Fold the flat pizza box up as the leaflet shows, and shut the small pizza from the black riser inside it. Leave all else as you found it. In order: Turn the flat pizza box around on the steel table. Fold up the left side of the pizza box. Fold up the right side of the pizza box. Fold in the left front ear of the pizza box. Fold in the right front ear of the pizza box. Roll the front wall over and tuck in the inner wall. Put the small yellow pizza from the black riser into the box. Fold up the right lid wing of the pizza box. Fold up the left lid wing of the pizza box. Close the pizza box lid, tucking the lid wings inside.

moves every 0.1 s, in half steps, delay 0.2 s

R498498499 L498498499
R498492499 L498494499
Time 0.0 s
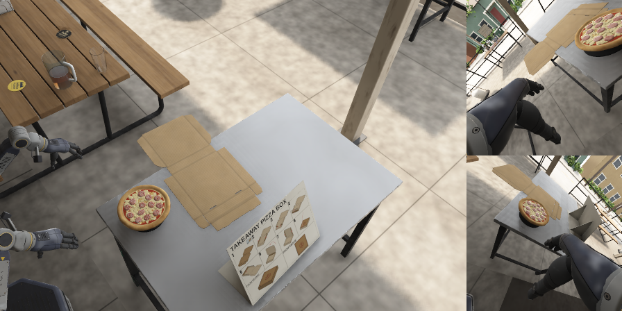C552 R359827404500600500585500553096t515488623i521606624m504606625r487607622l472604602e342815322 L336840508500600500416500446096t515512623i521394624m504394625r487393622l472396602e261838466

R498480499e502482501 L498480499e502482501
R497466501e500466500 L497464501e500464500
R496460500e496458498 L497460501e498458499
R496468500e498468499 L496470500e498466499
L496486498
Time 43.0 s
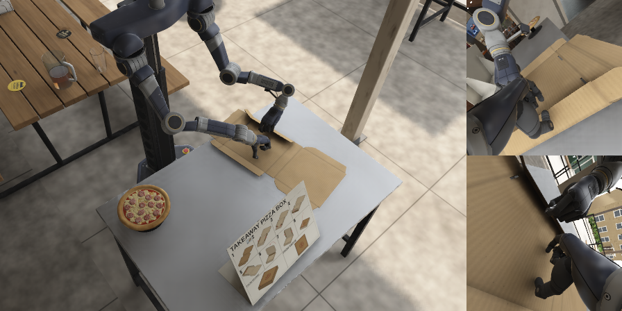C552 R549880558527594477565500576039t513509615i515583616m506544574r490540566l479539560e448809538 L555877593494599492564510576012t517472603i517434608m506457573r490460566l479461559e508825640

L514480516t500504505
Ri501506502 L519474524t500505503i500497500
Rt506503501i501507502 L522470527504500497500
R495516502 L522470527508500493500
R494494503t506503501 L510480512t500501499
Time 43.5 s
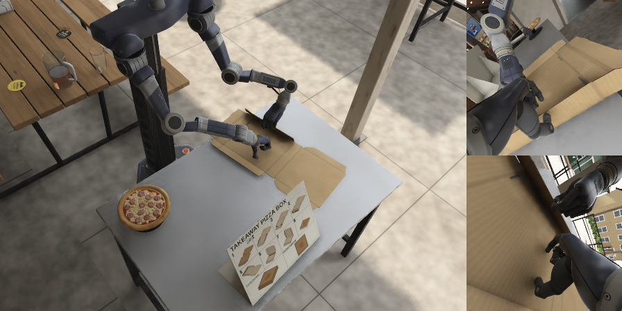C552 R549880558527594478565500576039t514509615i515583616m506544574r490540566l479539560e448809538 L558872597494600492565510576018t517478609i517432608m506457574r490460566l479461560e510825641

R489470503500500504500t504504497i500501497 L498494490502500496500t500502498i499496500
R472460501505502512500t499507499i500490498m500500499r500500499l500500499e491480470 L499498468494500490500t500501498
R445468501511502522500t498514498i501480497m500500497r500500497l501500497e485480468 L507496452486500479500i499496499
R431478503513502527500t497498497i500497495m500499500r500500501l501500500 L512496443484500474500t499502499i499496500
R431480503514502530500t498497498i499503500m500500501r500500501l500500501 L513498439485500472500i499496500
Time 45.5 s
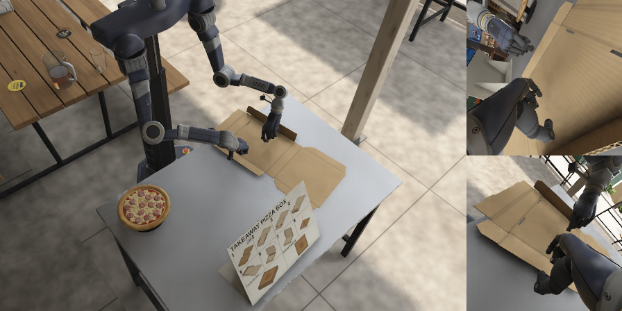C552 R516874547497600496563505577024t516520606i516574607m506544574r490540566l478539560e429806523 L562877580526594479564500577035t515487611i515418612m506456574r490460566l479461560e500830641

R498536499t500499500i500498500m500500501r500501500l501500500 L494522499
R502520505t501506499i501493498m500500499r500500499l501500499 L496530500t500501501
R510512519497500501500t500497501i499505503m500500502r500500501l500500501 L498524504t500501501
R520508531500500500500i498507504m500500501l500500501
R521498524510498494500t500497501i498510505r500500501 L499522502t501501502
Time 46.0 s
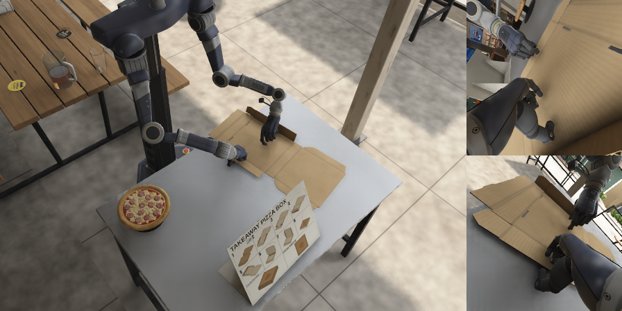C552 R516883547501600500564499577015t517525606i518566604m506544573r490540565l479539558e428812527 L561880580527594478564500577039t514490614i514416615m506456574r490460566l479461560e499830641

R514488516519498485500i498509504 Li501499502
R509480514524500481500
R509474514526500480500t499503498i500499499 Lt502499502i501496502
R511474514523500482500t499504498i501496499e487512507 Li502495502
R513476518515500488500t498505498 Lt503499502
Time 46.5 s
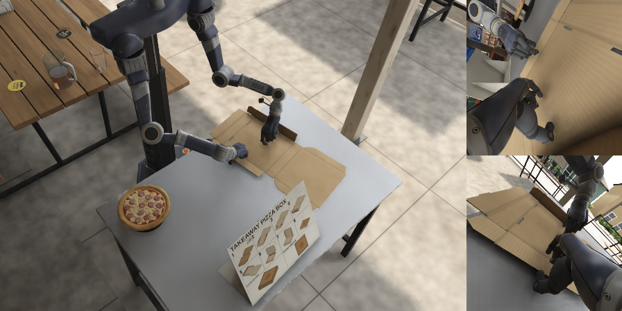C552 R519880550512598514562482576025t518520608i516576609m506543574r490540566l479539559e427815530 L561880579527594478563500578039t514492615i514419615m506456574r490460566l479461560e499830641

R516478522508500493500 Lt503498502i502494502
R521478529t498507498
R527482534495500504500t498508498 Lt503498501i502493502
R532488539490498511500t498509498 Li501492502
R533496544487498511500t498510498 Lt504496500i501491502
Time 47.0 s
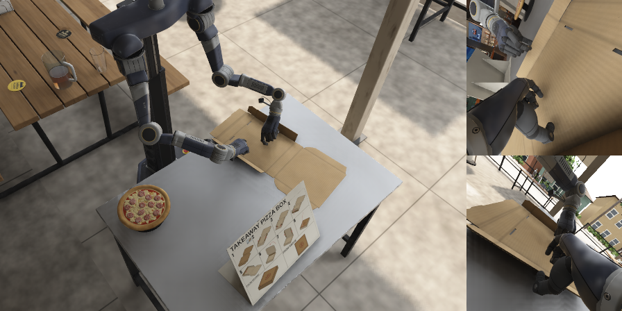C552 R522874554519596522561471574024t518518606i517572608m506543574r490540566l479539559e425817531 L562880579528593478563499578040t514493616i515419616m506456574r490460566l479461560e499830641

R534506547486500511500 Lt504495500i501490502
R533510544486500511500t499508498 L492524503501502503500i501490502
R529512540488500510500t499508499 Lt505495500i501490502
R523516530493500505500t499508499e537484510 Li501490502
R516518522e526492511 Li501490502
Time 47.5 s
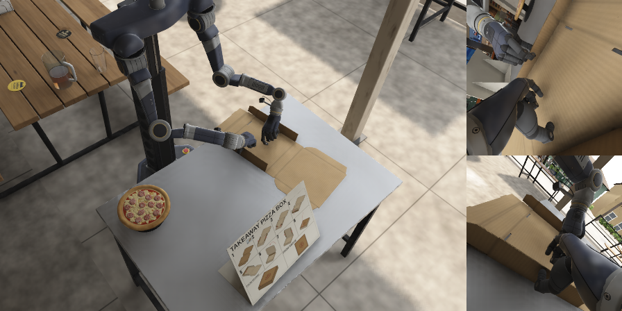C552 R529875562508599510563487577021t516522605i517572608m506543574r490540566l479539559e435812531 L562880580528593477563500577040t514492616i515417616m506456574r490460566l479461560e500830641

R509520514e514502512 Li501490502
R504520509t501507500e508506511 Lt506496500i501489502
R501506503t501506501e501504503
R495488497t501505502
R488476489t501503502 Li501489502
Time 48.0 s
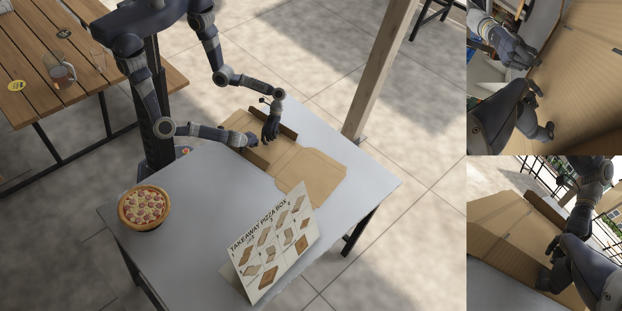C552 R531878565507599508563489577018t516525603i517572608m506543574r490540566l479539559e440811533 L562880580528593477563500577039t514491615i515417616m506456574r490460566l479461560e500830641

R482470482499498502500t501502502
R476468472495500504500t501501501 Lt505497501
R475468469494500508500t501500501
R483478480495500506500t501499500
Rt500497500 Lt506498501i500490502
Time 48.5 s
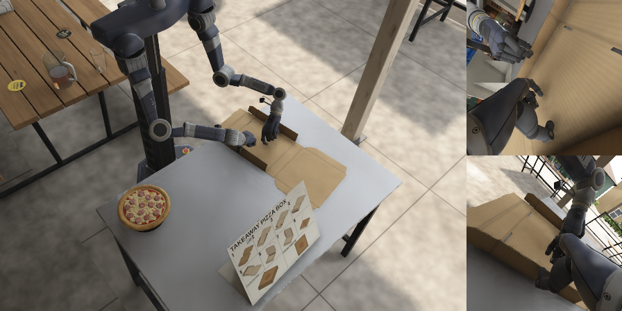C552 R527871560505600505563493577016t517526607i517572608m506543574r490540566l479539559e435809529 L562880580527593477564501577039t515490615i515416616m506456574r490460566l479461560e500830641

Rt500496499
hold
hold
hold
R499500497
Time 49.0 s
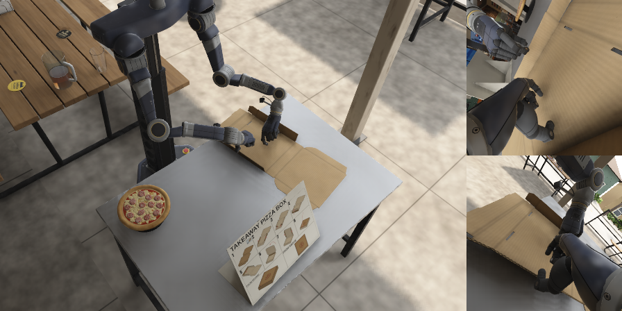C552 R525869558503600504563495577020t517523606i517572608m506543574r490540566l479539559e434808526 L562880580527593477564501577039t515490615i515415617m506456574r490460566l479461560e500830641

R502500496 Li500491501
hold
hold
Lt506498501
Li501492501
